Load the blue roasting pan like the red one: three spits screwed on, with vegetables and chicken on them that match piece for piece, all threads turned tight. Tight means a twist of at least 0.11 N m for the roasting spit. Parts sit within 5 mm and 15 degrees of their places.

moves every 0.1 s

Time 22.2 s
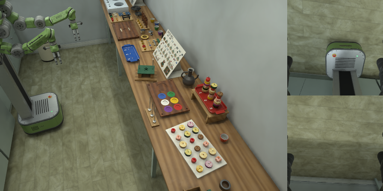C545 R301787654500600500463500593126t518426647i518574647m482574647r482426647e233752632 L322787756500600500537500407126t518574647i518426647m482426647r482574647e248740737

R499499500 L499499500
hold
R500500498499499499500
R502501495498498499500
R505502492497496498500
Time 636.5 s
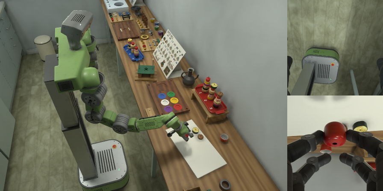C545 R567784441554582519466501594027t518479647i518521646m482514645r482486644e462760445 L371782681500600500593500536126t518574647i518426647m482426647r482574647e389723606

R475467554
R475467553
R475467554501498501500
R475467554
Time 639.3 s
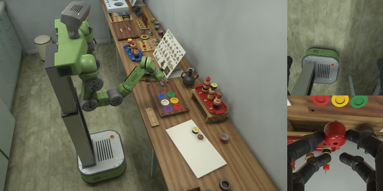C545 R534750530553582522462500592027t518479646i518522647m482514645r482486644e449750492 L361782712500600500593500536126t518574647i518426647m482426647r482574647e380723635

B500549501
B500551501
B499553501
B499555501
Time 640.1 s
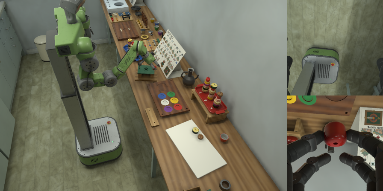C545 R521750575553582522461500592027t518480646i518522647m482514645r482486644e436750538 L347782755500600500593500537126t518574647i518426647m482426647r482574647e366723680

B499561501
B499562501
B499562502
B500561502
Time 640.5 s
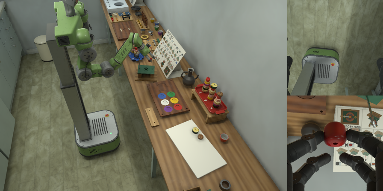C545 R513750601553582522461500592026t518479646i518521647m482514645r482486644e428750564 L338782781500600500593500537126t518574647i518426647m482426647r482574647e358723706

B500560501
B500560501
B499559501
B499557501
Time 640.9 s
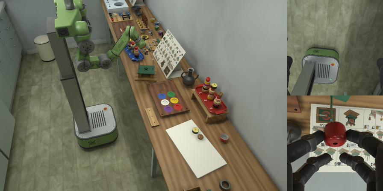C545 R506750627552582522461500592026t518479646i518521647m482514645r482486644e421750589 L330782806500600500593500538126t518574647i518426647m482426647r482574647e350723731

B500555501
B500554502
B499552501
B499549501
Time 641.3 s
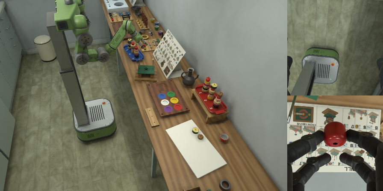C545 R498750652552582522460500592026t518479646i518521647m482514645r482486644e414750612 L322782831500600500593500538126t518574647i518426647m482426647r482574647e343723753

B500546501
B500543501
B500540501
B500536501
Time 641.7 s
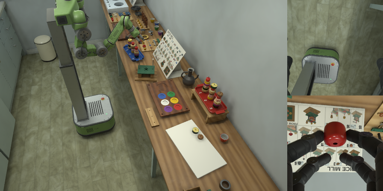C545 R493750671552582523460500592026t518479646i518521647m482514645r482486644e408750630 L316782848500600500592500538126t518574647i518426647m482426647r482574647e337723772

B500533501
B499530501
B499526500
B500521500
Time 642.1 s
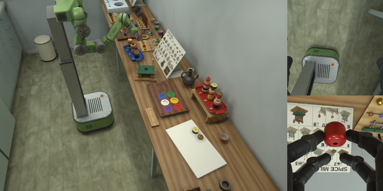C545 R489750681552582523460500592026t518479646i518521647m482514645r482486644e404750643 L312782859500600500592500538126t518574647i518426647m482426647r482574647e332723784

B500517500
B500513501
B500509500
B500505500
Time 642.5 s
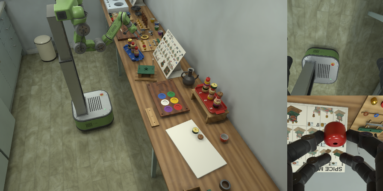C545 R487750687552582523460500592026t518479646i518521647m482514645r482486644e403750649 L310782865500600500592500538126t518574647i518426647m482426647r482574647e331723790

hold
hold
hold
hold
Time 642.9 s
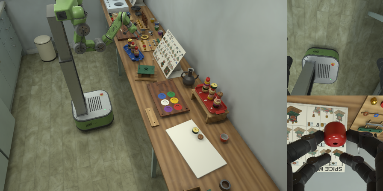C545 R487750687552582523460500592026t518479646i518521647m482514645r482486644e402750649 L310782865500600500592500539126t518574647i518426647m482426647r482574647e330723790

hold
R495503510
R490507521
R484511533
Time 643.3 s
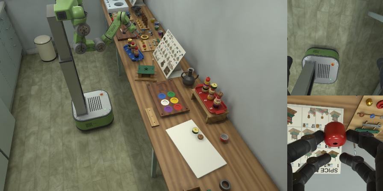C545 R485752694552582523460500592026t518479646i518521647m482514645r482486644e402751651 L310782865500600500592500539126t518574647i518426647m482426647r482574647e330723790

R479514543
R477516549
R477517552
R477517552501499500500
